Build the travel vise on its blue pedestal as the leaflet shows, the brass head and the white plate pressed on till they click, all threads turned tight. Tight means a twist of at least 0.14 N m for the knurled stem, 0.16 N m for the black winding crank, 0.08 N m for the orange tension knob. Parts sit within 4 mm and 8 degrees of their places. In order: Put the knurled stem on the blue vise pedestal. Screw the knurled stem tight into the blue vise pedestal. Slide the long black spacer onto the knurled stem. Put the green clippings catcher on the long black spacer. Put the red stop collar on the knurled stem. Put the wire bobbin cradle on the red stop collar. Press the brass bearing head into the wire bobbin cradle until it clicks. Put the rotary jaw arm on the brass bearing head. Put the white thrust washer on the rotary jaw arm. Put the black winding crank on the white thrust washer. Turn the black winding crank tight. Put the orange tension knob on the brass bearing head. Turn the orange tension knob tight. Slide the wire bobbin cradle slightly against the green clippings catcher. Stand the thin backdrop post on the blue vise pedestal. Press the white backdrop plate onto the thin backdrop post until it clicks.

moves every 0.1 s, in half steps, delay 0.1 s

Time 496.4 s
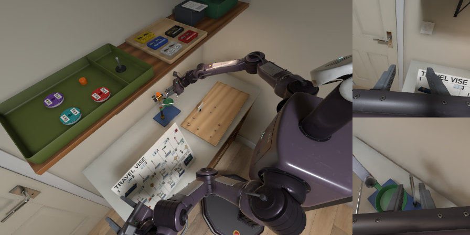C554 R475707453421562494493500600029e599637436 L443652272419535546550501587061e527681300

R560458498500504500512
R575482490500514500500
R584512481500524500511e577492504
R588530474498530499500
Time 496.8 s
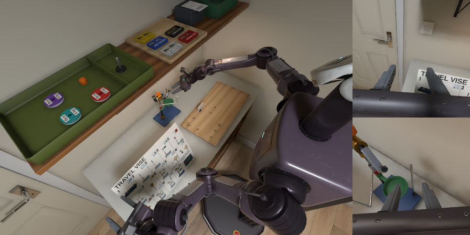C554 R488701452421561499499499600041e614633439 L444652272419535546550501587061e527681300

R587532471499532502512
R590536471500532500500
R590536471500532500511
R590536471500532500500
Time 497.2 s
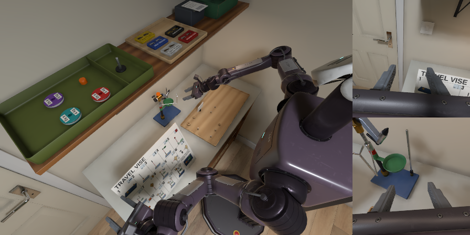C554 R508708447423561518523500597064e631633438 L444652272419535546550501587061e527681301

R591536473500532500512
R589534472500532500500
R585534472500532500506
R573528477500526500500
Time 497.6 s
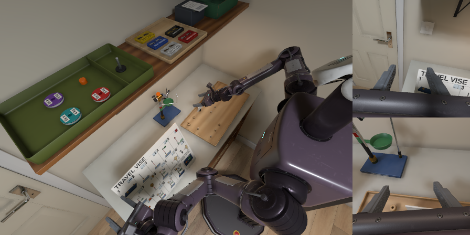C554 R528716441430562536546500589088e641633435 L444652272419535546550501587061e527681301

R557522482500520500500
R532512490500512500500
hold
hold
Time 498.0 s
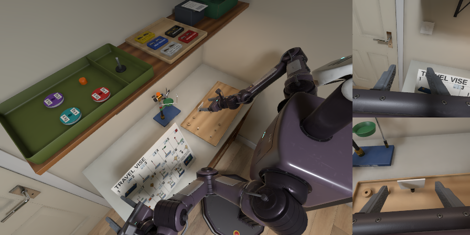C554 R540721438437562547560500580094e644633434 L444652272419535546550501587061e527681301

hold
hold
hold
R495512502
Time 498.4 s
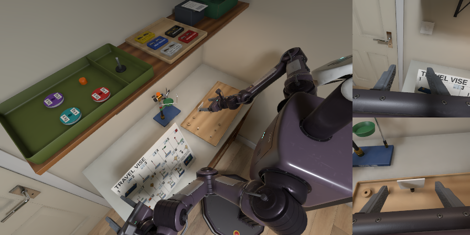C554 R540721438437562547560500580094e644633434 L444652272419535546550501587061e527681301

R487526507
R481538510
R477542513503500499500e457524509
R480538512e460518508
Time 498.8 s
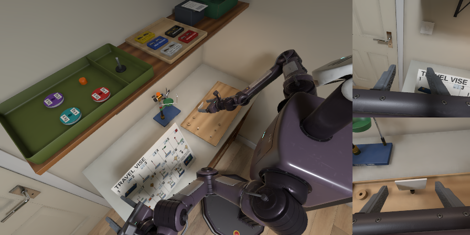C554 R537728440437562547560500580094e639637435 L444652272419535546550501587061e527681301

R483526511
R486522509
R490518506
R494508503
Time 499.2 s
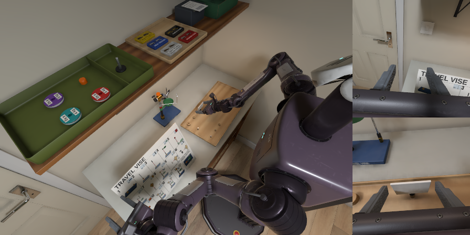C554 R533734443437561547560499580094e632641436 L444652272419535546550501587061e527681301

hold
hold
R501498498500500500460
R501498498500500500460
R501498498500500500460
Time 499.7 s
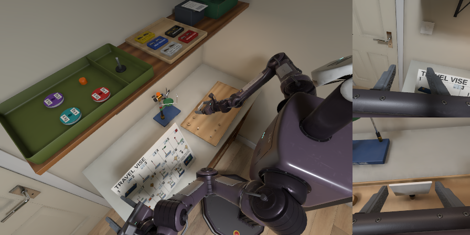C554 R532735443437561547560499580094e631641437 L444652272419535546550501587061e527681301

R502498496500500500460
R502498496500500500460
R502498496500500500490
R501498498500500500490
R501498498500500500490
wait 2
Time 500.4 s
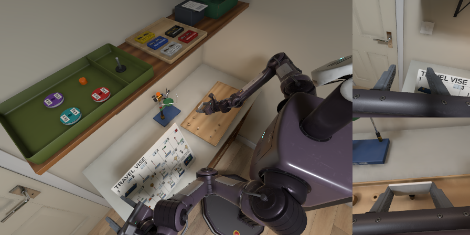C554 R532735443437562547560499580069e631641437 L444652272419535546550501587061e527681301

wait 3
R502480496
R501460498
R498442499
R494428499
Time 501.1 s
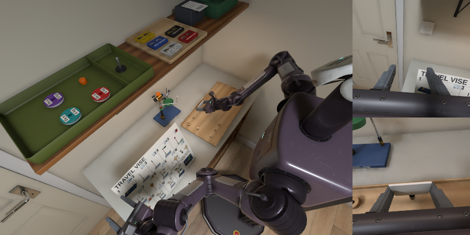C554 R532730443437562547560499580069e633639437 L444652272419535546550501587061e527681301

R484412501
R476404503
R473402504
R473402504500502500500
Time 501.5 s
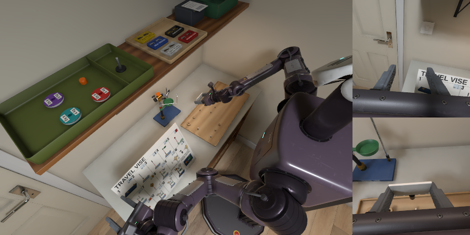C554 R528710444437561547560499580069e639633436 L444652272419535546550501587061e527681301

R475402505
R472404506
R460412508500502500500
R443424510e434490517
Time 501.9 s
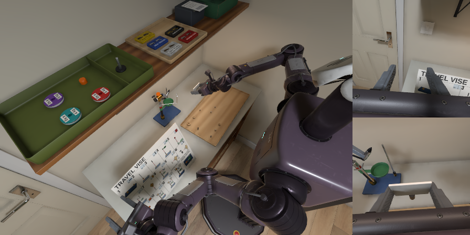C554 R521689446437561548560500580069e639629436 L444652272419535546550501587061e527681301

R426442515501504498500
R414462518501504498500
R407482519500504500500
R407494519500504500500
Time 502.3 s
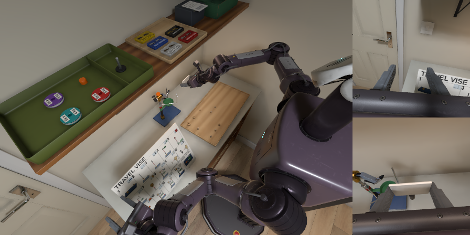C554 R504678450439562549563499578069e622628440 L443652272419535546550501587061e527681301

R410498516500504500500
R417500515502504501500
R433500512
R452500509
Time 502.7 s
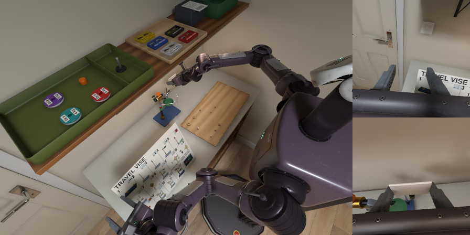C554 R484678454441562551565499576069e602629438 L443652272419535546550501587061e527681300

R478500504
hold
R504498500500502500500
hold
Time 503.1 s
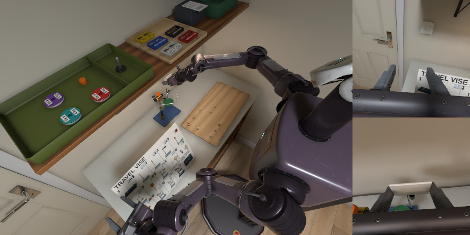C554 R479678455440561552565499576069e596630436 L444652272419535546550501587061e527682300

hold
R488512496
R475524496
R477528497499498502500
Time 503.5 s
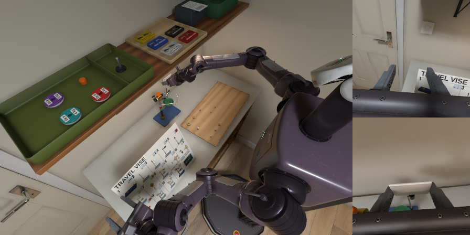C554 R477680455441562552566499575069e594630436 L444652272419535546550501587061e527681300

R486526497
R495522497
R501518498
R504512497498500499500
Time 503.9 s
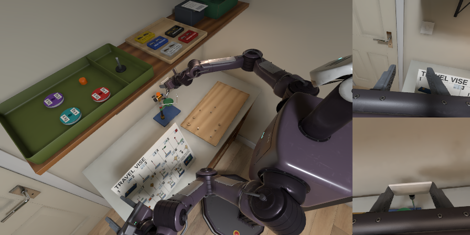C554 R473685455440561551565501576069e591632435 L443652272419535546550501587061e527681300

hold
hold
hold
R504502500
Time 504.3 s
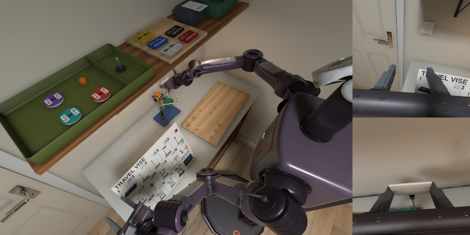C554 R473685455440561551565501576069e591633435 L444652272419535546550501587061e527681300

R505494498
hold
R502492496
hold
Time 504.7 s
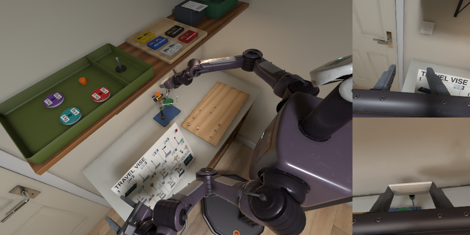C554 R474685455440562551565501576069e591632435 L443652273419535546550501587061e527681300

hold
R503498499
hold
hold
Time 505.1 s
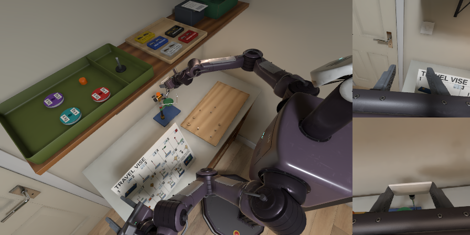C554 R474684455440562551565501576069e591632435 L444652272419535546550501587061e527682300

R503500499
hold
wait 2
R504500497
R505502496e493496496
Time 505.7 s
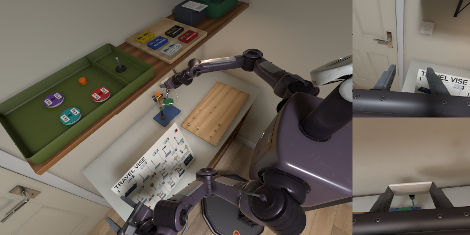C554 R474685455440562551565501576069e591632435 L444652272419535546550501587061e527682300

R505506496500502500500
R504508497
R503506499
hold
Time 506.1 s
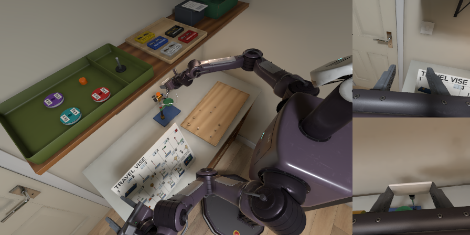C554 R474686455441562551566501575069e591632435 L444652272419535546550501587061e527682300

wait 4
R502496496
hold
hold
hold
R501506498
R501516498
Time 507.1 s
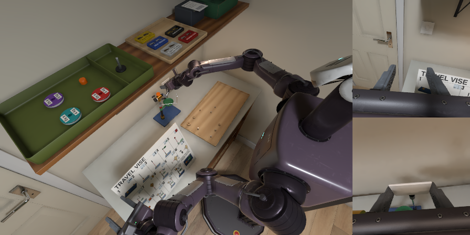C554 R474687455441562551566501575069e591632435 L444652272419535546550501587061e527682300

R502520496
R504518497
R504524497
R504532497
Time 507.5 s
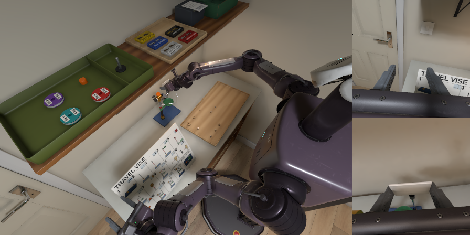C554 R474689455440561552566501575069e591633434 L444652272419535546550501587061e527682300

hold
hold
hold
hold
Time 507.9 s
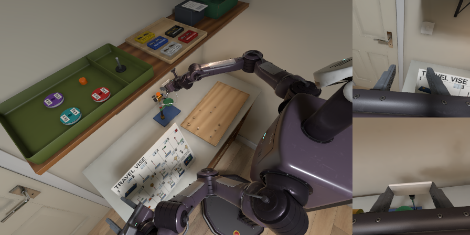C554 R474689454440560553566501575069e591634434 L444652272419535546550500587061e527681301

R506522501
R506514501
R504504500
R503498499
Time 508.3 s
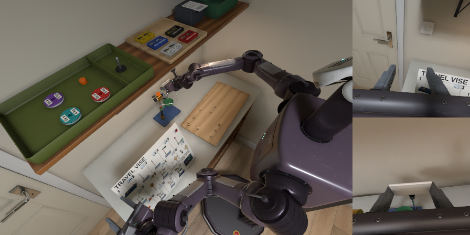C554 R474689455440561552566501575069e591634434 L443652272419535547550500587061e527681301

R504496497
R505496496498500499525
hold
hold
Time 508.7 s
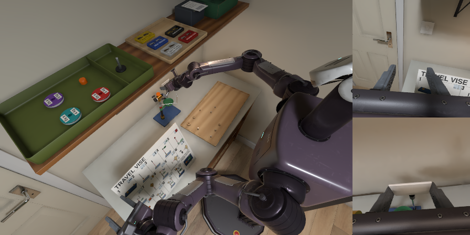C554 R474689455441562552566500575069e591633434 L443652273419535546550501587061e527682300

hold
hold
hold
hold
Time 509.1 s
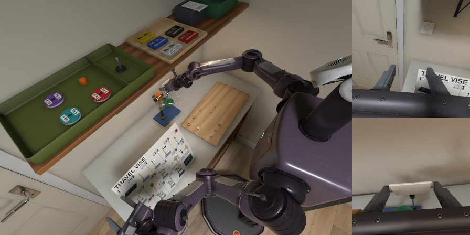C554 R474689455441562551566500575094e591633434 L444652272419535546550501587061e527682300

hold
hold
hold
R513486489
R525472479502498501500
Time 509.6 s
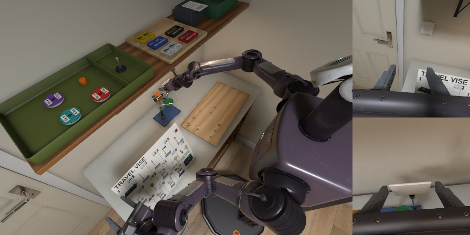C554 R474689454441563551566500575094e591633434 L443652272419535546550501587061e527682300

R537460472
R551454468
R565458471
R576464479
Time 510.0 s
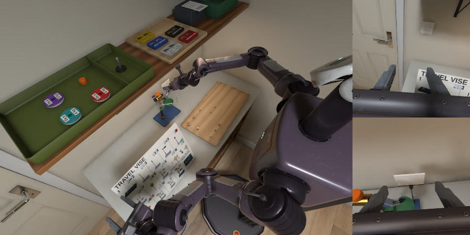C554 R484680448440562551565500576094e597631437 L444652272419535546550501587061e527682300

R583472489
R587478494
R590480493
R590480493e574482501
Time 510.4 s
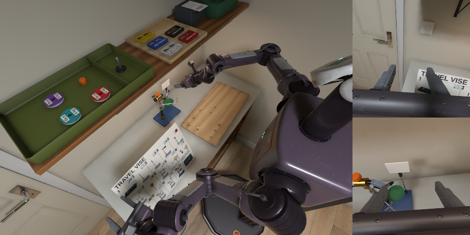C554 R502674446440562551565500576094e612629439 L444652272419535547550501587061e527682300

R585478493
R582480494
R569484493
R555488495
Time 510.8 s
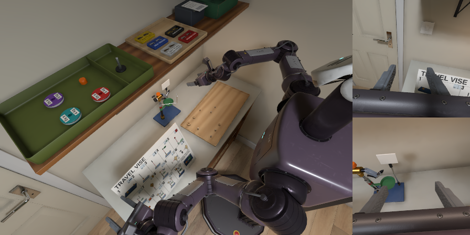C554 R520670445440562551565500576094e630626439 L444652272419535546550501587061e527681300

R529494497
R508498497
hold
hold
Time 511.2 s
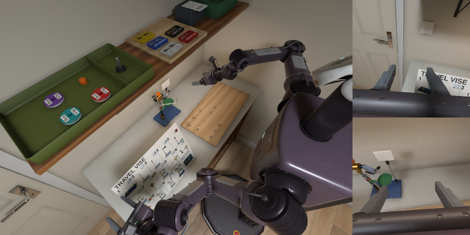C554 R525669444440562551565500576094e637625437 L444652272419535546550501587061e527681301

hold
hold
hold
hold
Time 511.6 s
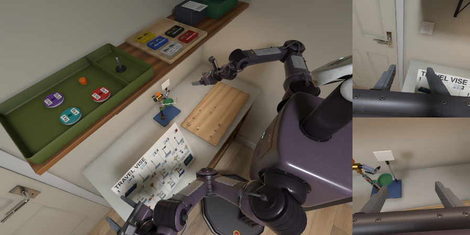C554 R525669444440562551565500576094e637625437 L444652272419535546550501587061e527681301

hold
hold
hold
hold
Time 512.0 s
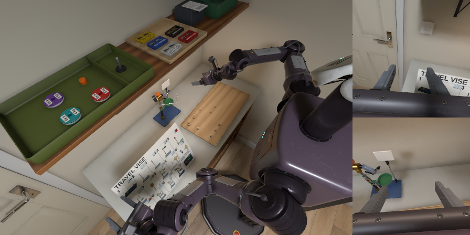C554 R525669444440562551565500576094e637625437 L444652272419535546550501587061e527681301

hold
hold
hold
hold
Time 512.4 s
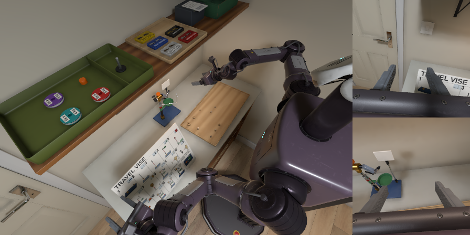C554 R525669444440562551565500576094e637625437 L444652272419535546550501587061e527681301

done
